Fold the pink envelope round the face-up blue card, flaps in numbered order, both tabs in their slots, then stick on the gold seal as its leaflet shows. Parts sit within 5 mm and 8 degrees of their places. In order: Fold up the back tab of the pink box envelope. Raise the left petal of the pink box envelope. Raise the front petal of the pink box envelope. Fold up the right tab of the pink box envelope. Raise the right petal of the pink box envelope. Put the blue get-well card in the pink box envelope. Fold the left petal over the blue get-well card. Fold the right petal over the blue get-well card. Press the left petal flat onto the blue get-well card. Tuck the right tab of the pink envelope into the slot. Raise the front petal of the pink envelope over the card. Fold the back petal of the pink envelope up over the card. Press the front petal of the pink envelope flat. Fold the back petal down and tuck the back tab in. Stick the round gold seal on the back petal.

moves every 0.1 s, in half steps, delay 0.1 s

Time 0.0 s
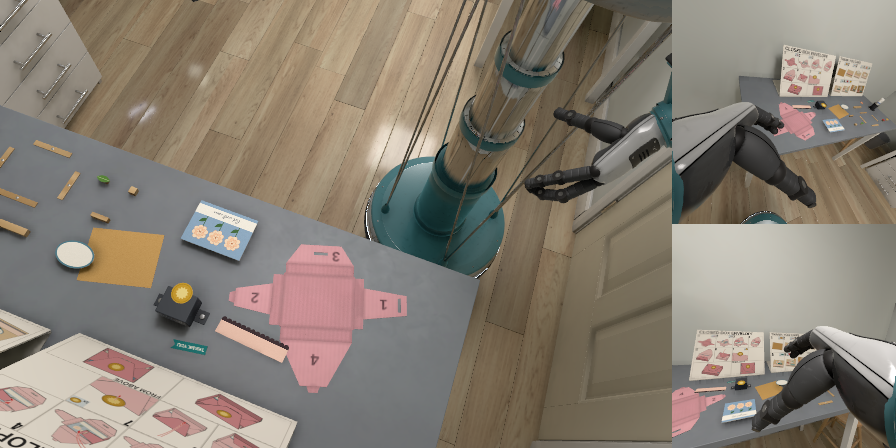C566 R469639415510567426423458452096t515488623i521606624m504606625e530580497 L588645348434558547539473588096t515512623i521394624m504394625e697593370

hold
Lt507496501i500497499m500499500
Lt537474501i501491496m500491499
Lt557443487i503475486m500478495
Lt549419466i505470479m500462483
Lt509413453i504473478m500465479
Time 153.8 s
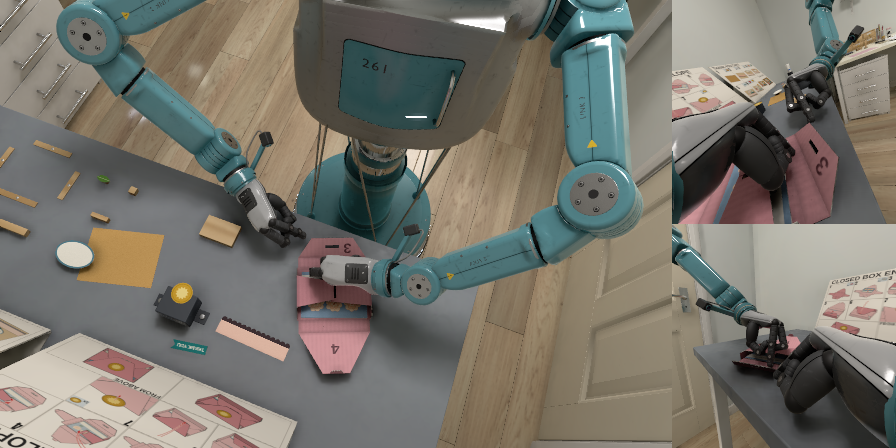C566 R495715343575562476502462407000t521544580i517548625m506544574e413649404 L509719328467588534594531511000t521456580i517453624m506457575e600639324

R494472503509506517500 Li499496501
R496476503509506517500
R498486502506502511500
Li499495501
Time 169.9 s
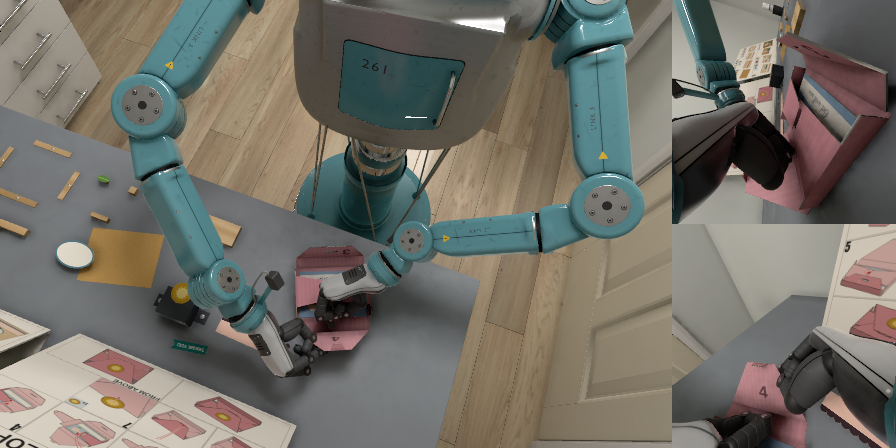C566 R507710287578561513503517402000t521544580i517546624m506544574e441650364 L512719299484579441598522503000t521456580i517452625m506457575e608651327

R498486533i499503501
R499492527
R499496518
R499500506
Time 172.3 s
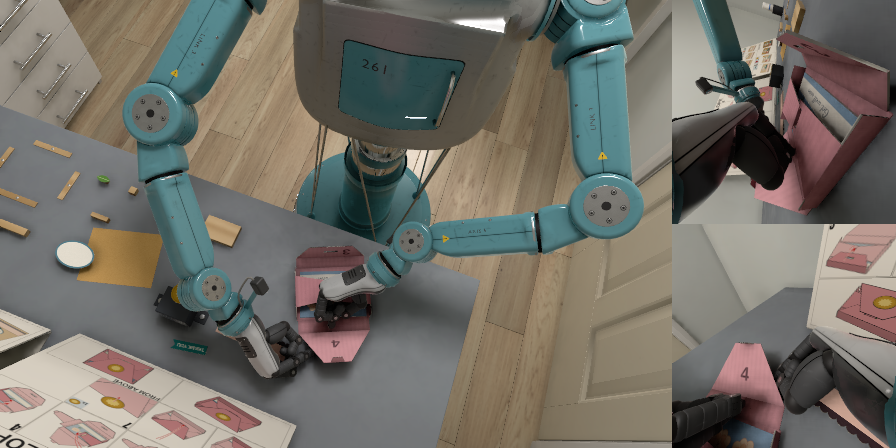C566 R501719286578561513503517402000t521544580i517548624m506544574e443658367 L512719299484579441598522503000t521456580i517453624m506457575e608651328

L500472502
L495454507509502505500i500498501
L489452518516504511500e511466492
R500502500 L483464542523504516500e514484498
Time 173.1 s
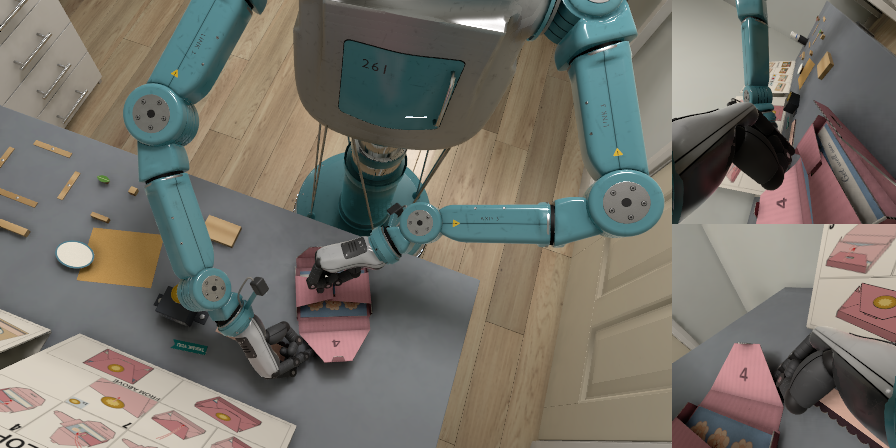C566 R501719286578561513503517402000t521544580i517547624m506544574e443658367 L507708315469587462593536506000t521456580i517452625m506457575e612647327

R500500500 L486528533521504517500
Ri500502501 L492536514
Ri500502501 L496536503
L499526496
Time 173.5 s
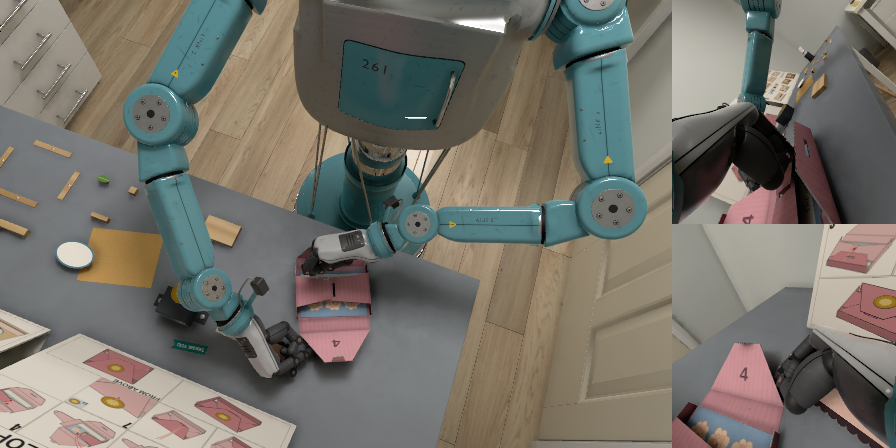C566 R501719286578561513503517402000t521544580i518546624m506544574e443658367 L504714322460588474590544508000t521456580i517452625m506457575e613658331

L501516492
L501516492
R500500502 L499518496
R501500518e483490507 L500514500
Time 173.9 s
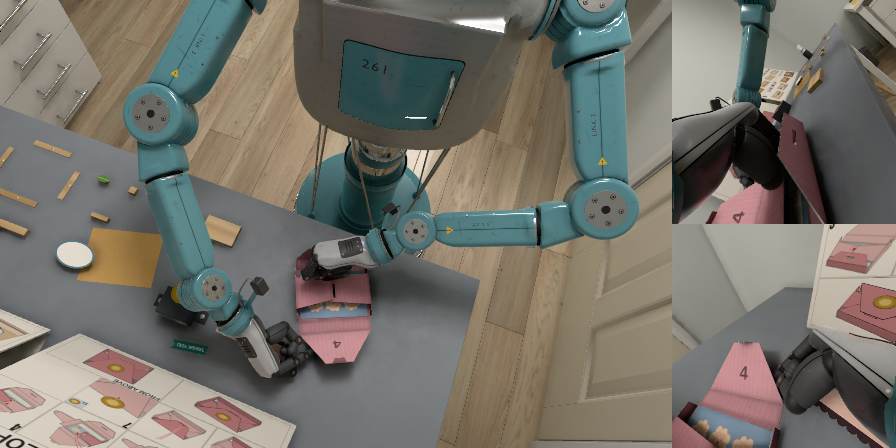C566 R501719286578561513503517402000t521544580i518547624m506544574e443658367 L504718321460588473590544508000t521456580i517452625m506457575e613661333

R502500534
R500500533 Li500501500
R500500522
R500496512i499500500 L500510500502500500500
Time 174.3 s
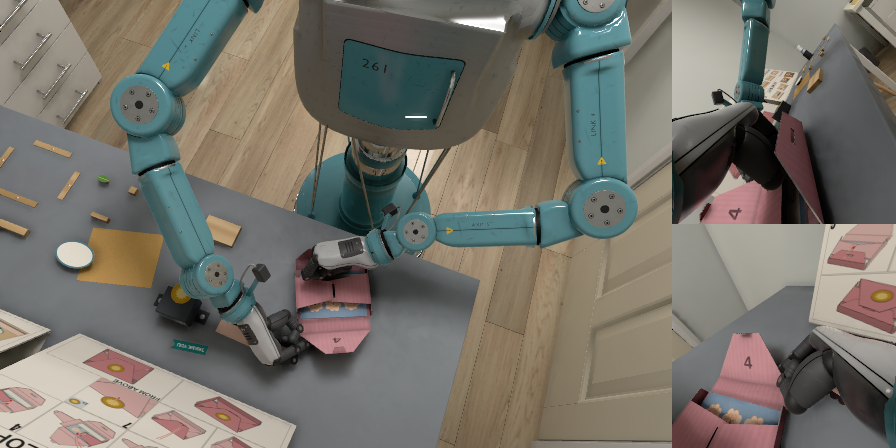C566 R501719292578561513503517402000t521544580i518548625m506544574e438656370 L504718321459587473589544508000t521456580i517452625m506457575e613662333

R500492510
R500490510
R498488511i500497499
R498488511
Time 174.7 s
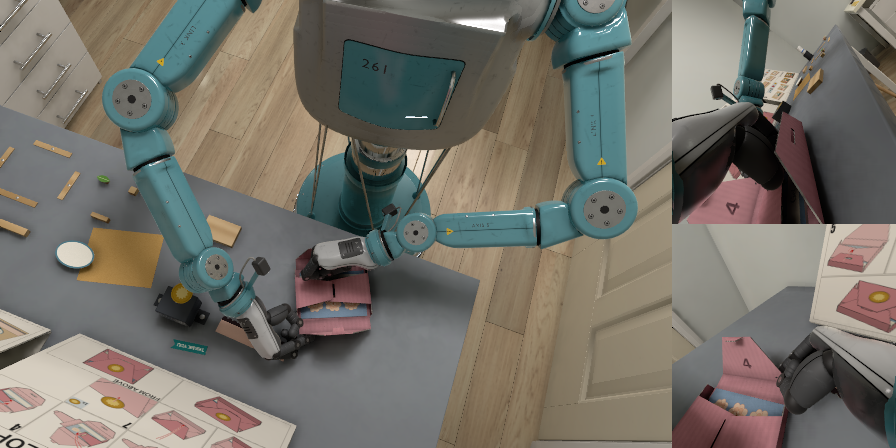C566 R501717294578561513503517402000t521544580i517551626m506544574e436655371 L504718321459587474589545508000t521456580i517452624m506457575e613662333

R500488512i501495498
R500492514i501494498
R499496516i501495498
R499500518i501495498
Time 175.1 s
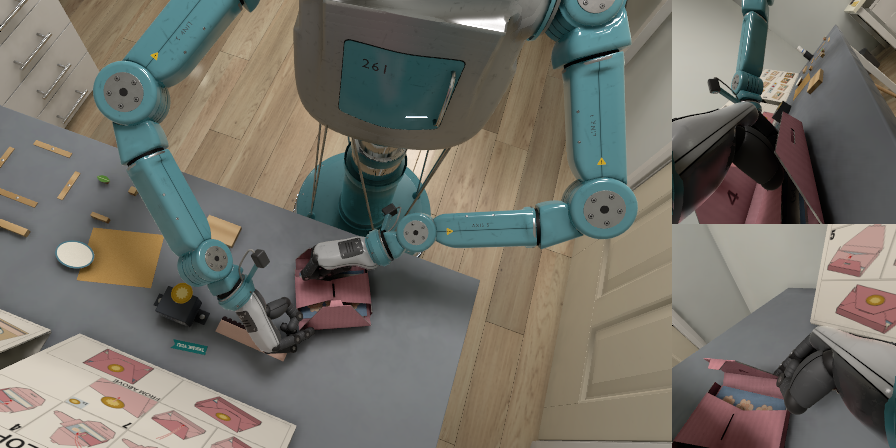C566 R501715296578561513503517402000t521544580i517550625m506544574e433652372 L503718321459587474589545508000t521456580i517452624m506457575e613662333

R500504520
R498506523i501494498 Li499500500
R498506521
R498508514i500497499
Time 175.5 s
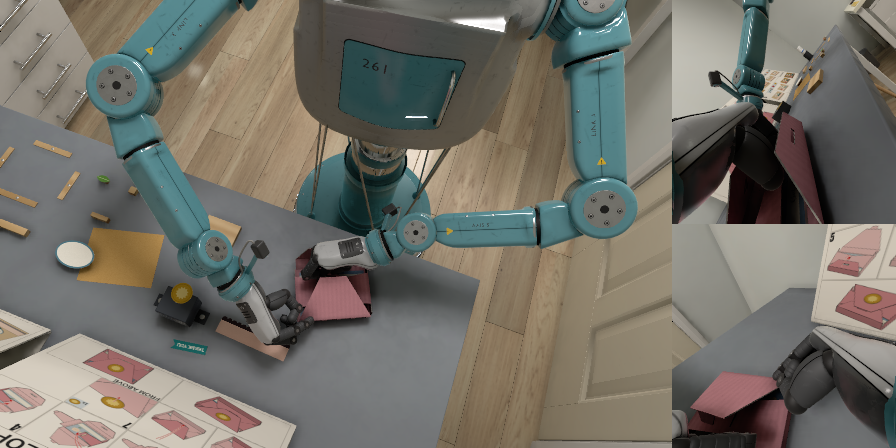C566 R501714300579561513503517402000t521544580i518545623m506544574e431651374 L504718321459587474589545508000t521456580i517452625m506457575e613662333

Ri500498499
hold
hold
Ri499501501
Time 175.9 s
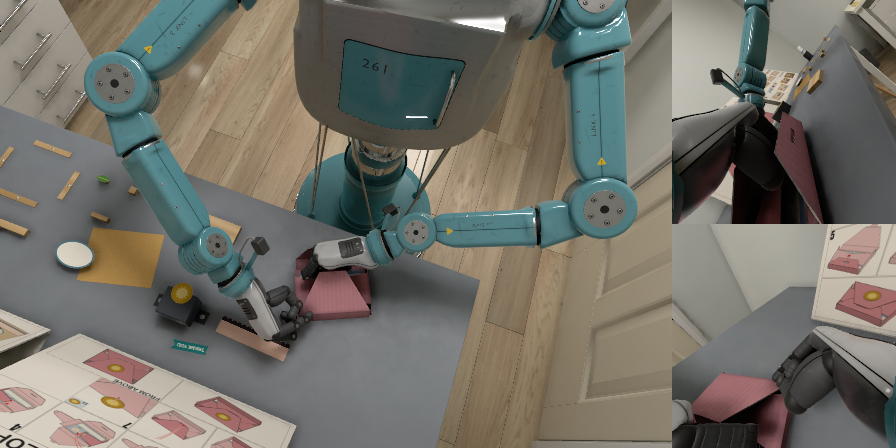C566 R501715301579561513503517402000t521544580i518543622m506544574e430651375 L504718321459587474589545508000t521456580i517452625m506457575e613662333

hold
Ri499502501 Li500501500
Ri499503501
Ri499505502
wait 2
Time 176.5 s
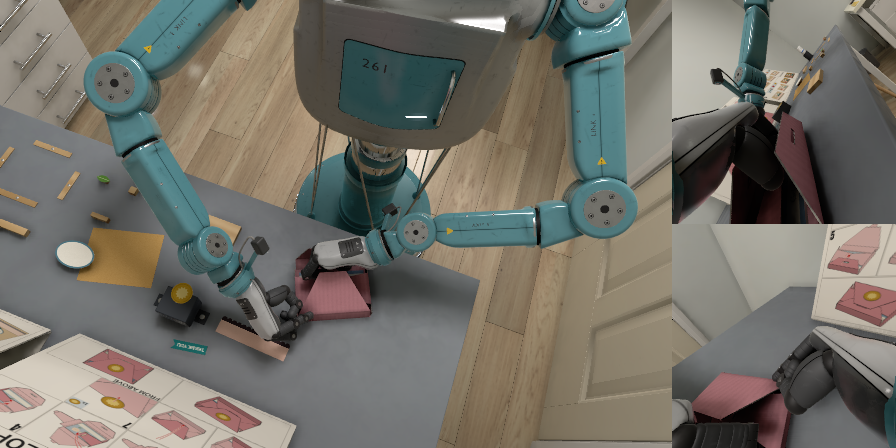C566 R501715301579560513503517402000t521543580i518544623m506544574e430650375 L504718321459587474589545508000t521456580i517452625m506457575e613662333

R502506475i498506502
R504508453i498507502
R501512449
R489510463498500500500i500499500 L502506500
